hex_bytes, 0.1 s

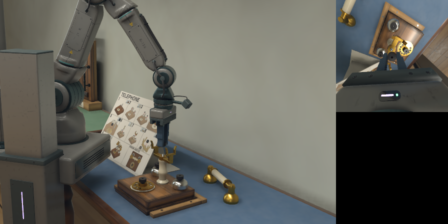R -10 414 1325, -1 100 -1, -42 -1 -91, 24. Base. Camera 606, 0 23 97, 100 -2 0

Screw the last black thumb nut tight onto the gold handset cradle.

80D80284F800800800FFF800800800
